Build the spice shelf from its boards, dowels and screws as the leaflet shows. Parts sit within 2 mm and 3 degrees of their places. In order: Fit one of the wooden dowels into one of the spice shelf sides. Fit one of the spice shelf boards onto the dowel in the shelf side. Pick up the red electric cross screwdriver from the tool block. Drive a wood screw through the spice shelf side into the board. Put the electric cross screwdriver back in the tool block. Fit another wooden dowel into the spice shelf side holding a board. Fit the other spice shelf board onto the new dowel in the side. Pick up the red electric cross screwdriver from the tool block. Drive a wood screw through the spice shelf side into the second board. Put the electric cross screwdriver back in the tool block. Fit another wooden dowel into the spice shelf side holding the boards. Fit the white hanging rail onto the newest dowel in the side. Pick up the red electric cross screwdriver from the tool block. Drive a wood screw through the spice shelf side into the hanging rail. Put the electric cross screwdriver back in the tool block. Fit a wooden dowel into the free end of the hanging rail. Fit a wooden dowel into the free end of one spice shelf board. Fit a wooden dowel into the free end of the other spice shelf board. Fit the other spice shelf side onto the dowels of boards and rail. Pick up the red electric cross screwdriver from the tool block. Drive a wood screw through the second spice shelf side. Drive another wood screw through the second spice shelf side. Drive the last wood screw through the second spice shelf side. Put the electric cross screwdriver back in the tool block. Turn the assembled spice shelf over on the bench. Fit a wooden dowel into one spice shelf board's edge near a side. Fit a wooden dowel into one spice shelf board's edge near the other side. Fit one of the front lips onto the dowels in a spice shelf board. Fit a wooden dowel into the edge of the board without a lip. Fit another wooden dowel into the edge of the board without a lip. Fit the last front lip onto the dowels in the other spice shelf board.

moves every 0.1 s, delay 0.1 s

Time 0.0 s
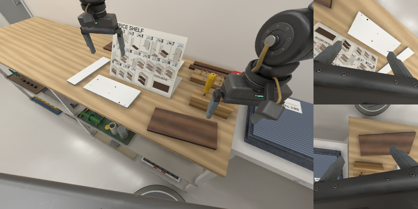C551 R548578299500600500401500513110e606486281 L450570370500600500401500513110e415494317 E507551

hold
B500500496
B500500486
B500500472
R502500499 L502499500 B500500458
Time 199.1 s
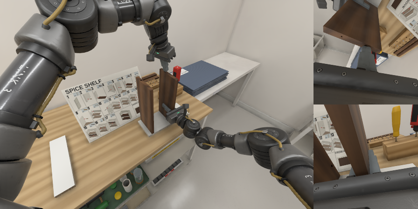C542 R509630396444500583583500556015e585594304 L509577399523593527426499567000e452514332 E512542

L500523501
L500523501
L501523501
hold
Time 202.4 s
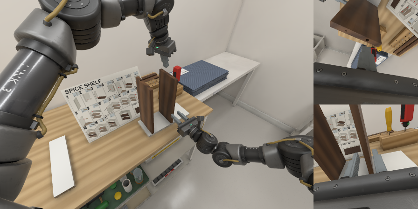C542 R522630376444500583583500556032e605593296 L509572398523594525426500567000e456512329 E512542

L501500499
hold
hold
R500498500 L499499500
R500494500e500495500 L499494500e498492500
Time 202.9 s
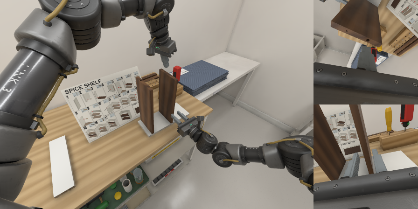C542 R522630376444500583583500556032e605593296 L509572398523594525426500567000e456512330 E512542

R500487500e500488500 L500486500e498485500
R500480499e499481500 L500479499e499479500
R500474499e501476500 L500474499e500476499
R500470500e502472501 L500470500e502474498
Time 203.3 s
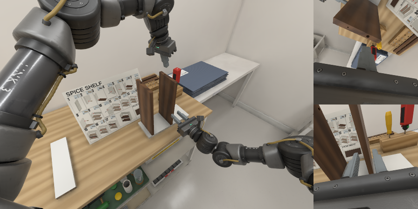C542 R522630376444500583583500556032e605591296 L509572398523594525426500567000e455510329 E512542

R500472500e501473501 L500472500e501475499
R500475499e500476500 L500475500e500476500
R500477499e500477500 L500477500e499477500
R500476500e500477500 L500476500e500476500
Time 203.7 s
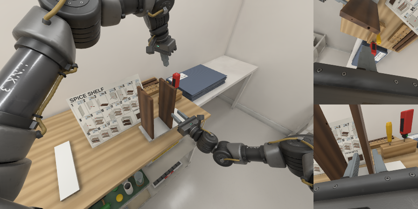C542 R522629376444500583583500556032e606592296 L509571398523594525426500567000e456511329 E512542

R500476500e500476500 L500476500e500476500
R500476500e500476500 L500476500e500476500
R500477500e499477500 L500477500e499477500
R500477500e499477500 L500477499e499477500
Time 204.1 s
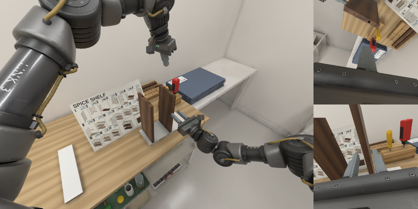C542 R522629376444500583583500556032e606590296 L509570398523594525426500567000e456510329 E512542

R500478500e499478500 L500478500e498477500
R499482500e498480500 L500482500e497479502
R499488499e497487500 L500488500e497485502
hold
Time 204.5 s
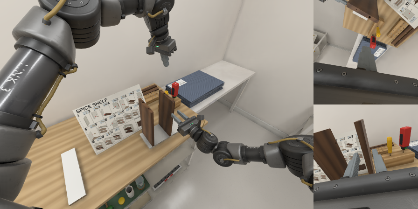C542 R522630376444500583583500556032e605592296 L509572398523594526426500567000e455511330 E512542

R500499500 L500499500
hold
hold
hold
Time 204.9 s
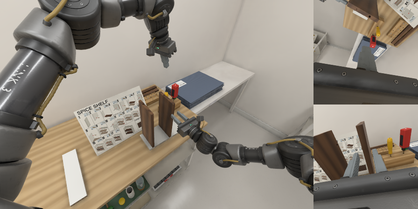C542 R522630376444500583583500556032e605593295 L509572398523594525426500567000e455512329 E512542

hold
B500500497
B500500491
B500500483
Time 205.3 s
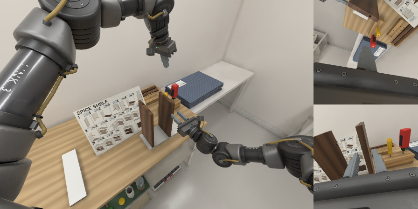C542 R522630376444500583583500556032e605593296 L509572398523594525426500567000e455511329 E512542

B500500475
R503500499 L503499499 B500500467
B500500459
B500500452
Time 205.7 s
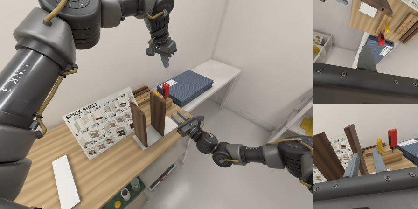C542 R522630375444500583583500556032e606593295 L509572398523594525426500567000e456511329 E512542

L501500499 B500500445
B500500440
R501499500 B500500435
L501499499 B500500430
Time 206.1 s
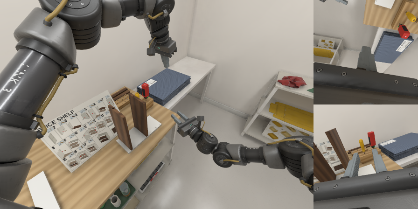C542 R522630375444500583583500556032e604593298 L509572398523594525426500567000e453512328 E512542

R501499499 L501499499 B500500424
L502499499 B500500422
R501500499 B500500420
B500500418
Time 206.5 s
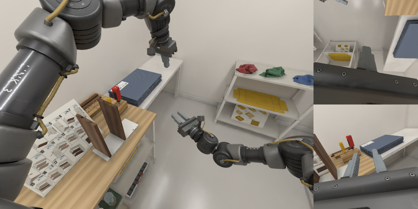C542 R522630375444500583583500556032e603593299 L510572398523594525426500567000e453511328 E512542

B500500418
R499499499500501500500 B500500417
R500499499 B500500419
B500500420
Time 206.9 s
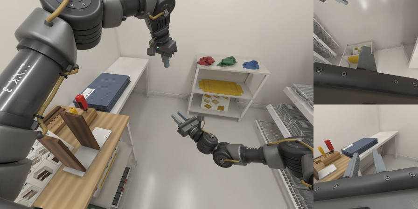C542 R523630375444500583583500556032e603593298 L510572398523594525426500567000e453512328 E512542

B500500423
B500500427
B500500430
B500500435
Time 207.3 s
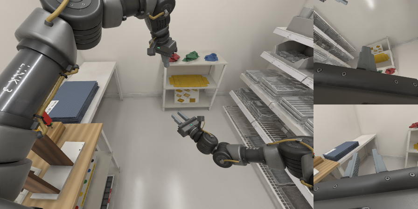C542 R523630375444500583583500556032e605593295 L510572398523594525426500567000e456512329 E512542

B500500442
B500500447
R498500500 L498500500 B500500455
B500500462
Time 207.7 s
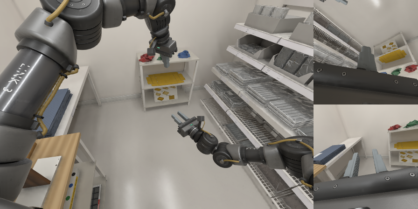C542 R522630376444500583583500556032e605593295 L509572398522594525426500567000e456512329 E512542

B500500470
L498499500 B500500478
R498499500500499500500 B500500486
L497500500 B500500494
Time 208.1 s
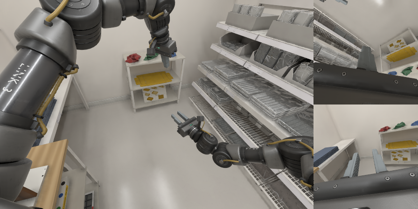C542 R522630376444500583583500556032e605593295 L509572398522594525426500567000e456511329 E512542

B502500502
L498500500 B507500511
B514500519
B520500528
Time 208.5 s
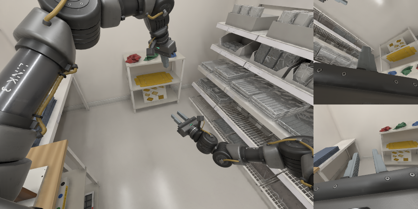C542 R522630376444500583583500556032e606593295 L509572398523594526426499567000e456512330 E512542

R499502504 L499502504 B525501536
R498502503 L498502504 B530501543
B535501548
B539502554
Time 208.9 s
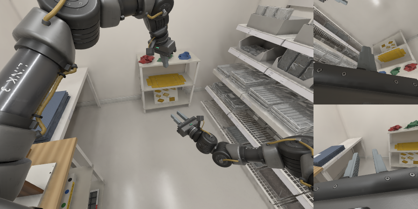C542 R522630376444500583583500556032e606593292 L508572398523594525426500567000e456511328 E512542

R499500500 B544503563
L498500501 B548503567
R498501502 B551503569
B554504574
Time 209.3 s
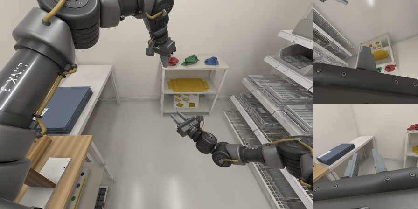C542 R521630376444500583583500556032e605593296 L508572398523594526426500567000e454511330 E512542

R498500501 B556504578
B558504580
B559504581
B560505583
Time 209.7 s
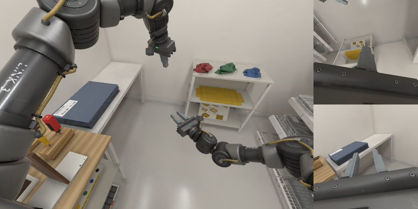C542 R521630376444500583583500556032e604593296 L508572398523594525426500567000e454511329 E512542

L498500500 B560505583
B558505580
B557505578
B555504575
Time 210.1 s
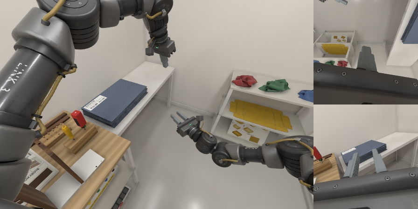C542 R521630375444500583583501556032e604593295 L508572398523594525426500567000e454511329 E512542

B553504571
B550504569
L500499498 B547504565
B543503557
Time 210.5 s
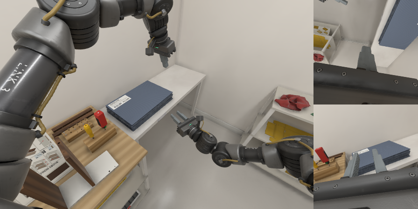C542 R521630376444500583583501556032e604593295 L508572398523594525426500567000e454511329 E512542

B539503552
R501499498 B533502546
L501498497 B529502539
B523502531
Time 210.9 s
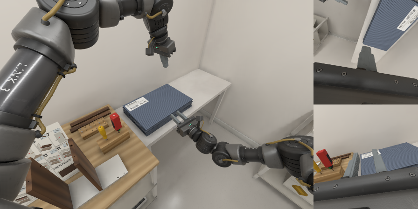C542 R522631375444500583583500556032e605593295 L508572398523594525426500567000e455511329 E512542

B518501524
R501499498 L501499498 B512501515
R502498498 L502499497 B506501509
R502498497
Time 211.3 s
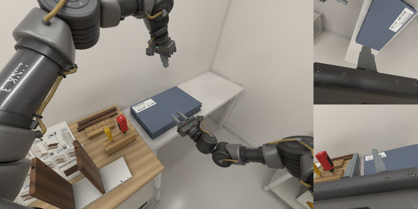C542 R522631375444500583583501556032e605593295 L509572398523594525426500567000e455511329 E512542

hold
R500499498 L500498498
hold
hold
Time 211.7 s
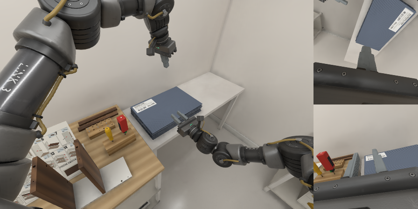C542 R522630376444500583583500556032e605593296 L509572398523594526426500567000e455512330 E512542

hold
hold
hold
hold
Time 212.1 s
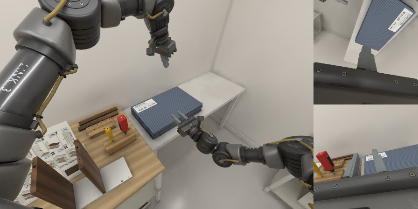C542 R522630376444500583583500556032e605593295 L509572398523594525426500567000e455511329 E512542

hold
hold
L493507497499500501500
L485515493498501502500
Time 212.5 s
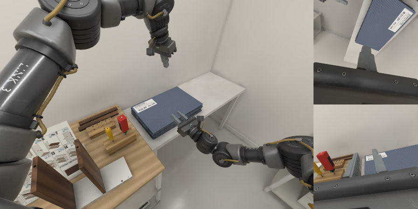C542 R522630376444500583583500556032e605593295 L509572398523594525426500567000e455511329 E512542

L471528488497501503500
L460538484496501504540
L454544481495502505540
L453545480495502505540
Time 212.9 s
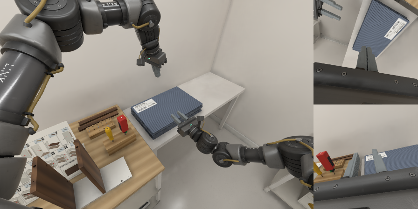C542 R522630376444500583583500556032e605593296 L496585393518596521427499568008e443514333 E512542

L452547479494502505540e458515506
L454546479494502505537
L455545479494502505500
L456543480495502505500
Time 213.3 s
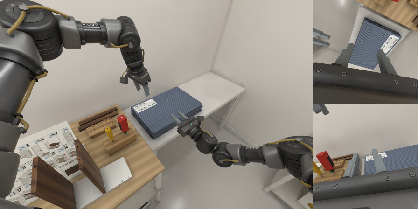C542 R522630376444500583583500556032e605593295 L475606383511599512429499571066e421523336 E512542

L455544481495502506500
L454545480494502506500
L454545480494502505500e474520499
L457542481495502505500e477518498
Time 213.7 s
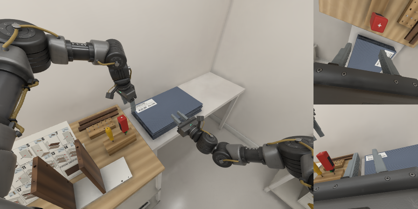C542 R522630376444500583583500556032e605593295 L457624375504600504431499573066e410532336 E512542

L467532485496501504500
L477522489497501503500
L489510495
hold
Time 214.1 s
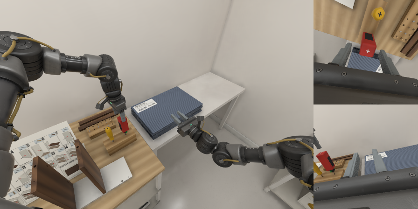C542 R522630376444500583583500556032e605593295 L447634371500600500432500574066e405536335 E512542

hold
hold
hold
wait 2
L499499501
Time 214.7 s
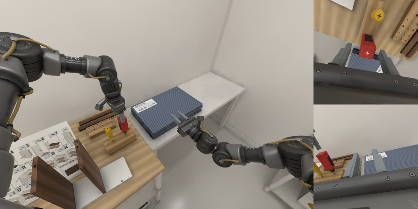C542 R522630376444500583583500556032e605593295 L446634371500600500433500574066e405536335 E512542

hold
hold
hold
L500494501
L500487502
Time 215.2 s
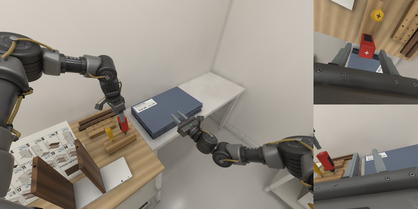C542 R522630376444500583583500556032e605593295 L446634371500600500433500574066e405536335 E512542

L502479504
L503479505
L504495507499501500500
L504514507
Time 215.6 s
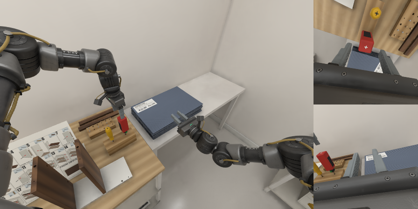C542 R522630376444500583583500556032e605593296 L447626373500600500433500574066e406533335 E512542

L503522506
L501519504
L500511501
hold
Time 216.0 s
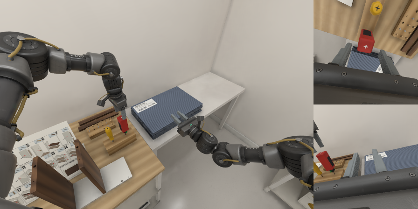C542 R522630375444500583583500556032e605593295 L448634375500600499433501574066e408538336 E512542

hold
hold
hold
hold
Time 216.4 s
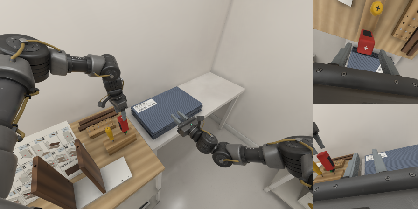C542 R522630376444500583583500556032e605593296 L448634375500600499433500574066e408538337 E512542

hold
L500500500
hold
hold
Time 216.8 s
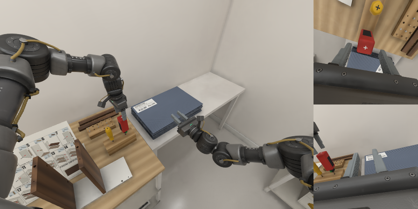C542 R522630376444500583583500556032e605593295 L448634375500600499433500574066e408538337 E512542

hold
L500505500
L500510500
L501520500
L500528500500500501500e502523504
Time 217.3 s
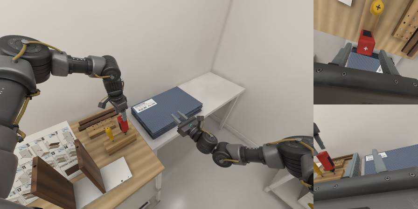C542 R522630376444500583583500556032e605593295 L448637375500600499433500574066e409540338 E512542

L500535500e503526504
L500536500
L500533500
L499527499
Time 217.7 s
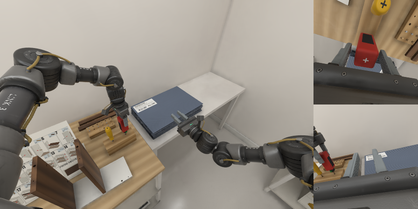C542 R522630376444500583583500556032e606592295 L448650375499600499433500574066e411550339 E512542

L500519499
L500511499
L500505500
hold
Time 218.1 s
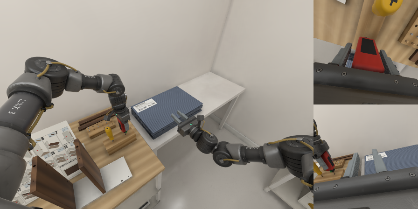C542 R522630376444500583583500556032e606592296 L448657375499600499433500574066e412554339 E512542

hold
L500499499500500500460
L500499499500500500460
L500500500500500500460
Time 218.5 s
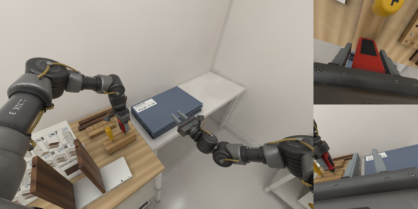C542 R522630376444500583583500556032e605592295 L448657375499600499433500574059e412554339 E512542

L500500500500500500460
L500500500500500500490
L500500500500500500490
L500500500500500500490
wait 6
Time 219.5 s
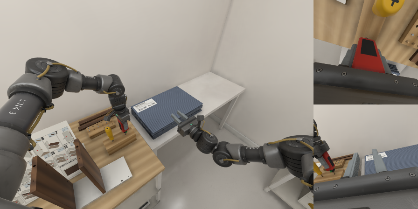C542 R522630376444500583583500556032e605592296 L448657375499600499433500574042e412554340 E512542

hold
L500497500
L500492500
L500482501
L500472500
L499462501
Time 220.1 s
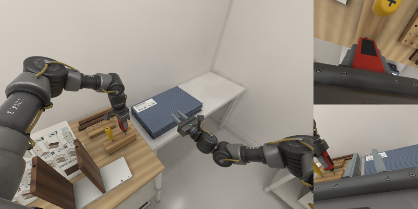C542 R522630375444500583583500556032e606592295 L448655374499600498433501574042e411552339 E512542

L496456502501499500500e491469495
L486458508501495500500
L475465516501492501500
L463477523500489500500
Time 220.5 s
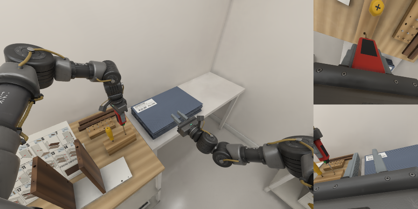C542 R522630376444500583583500556032e605593296 L444638377499600499430500572042e406541337 E512542

L455487529500486500500
L452500530500485500500
L453510530501485500500
L456520528501486501500
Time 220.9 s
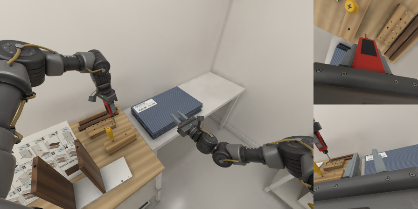C542 R522630376444500583583500556032e605593295 L429634387500600499419501559042e404542336 E512542

L462525524501486501500
L472523517501489501500
L482517512501493500500
L492508506501497500500
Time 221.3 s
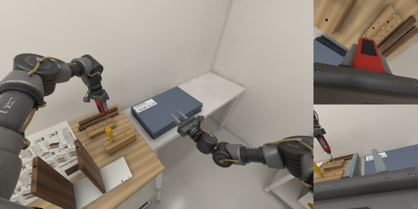C542 R522630375444500583583500556032e605593295 L414643396500600499410500543042e407552338 E512542

L498502501
hold
hold
hold
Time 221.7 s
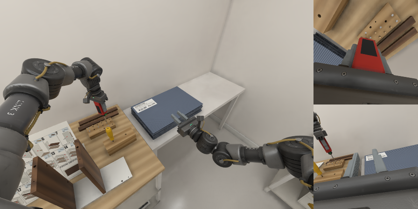C542 R522630376444500583583500556032e605593295 L411645398500600500409500541042e409555339 E512542

hold
L500501500
L500502499
L500505499
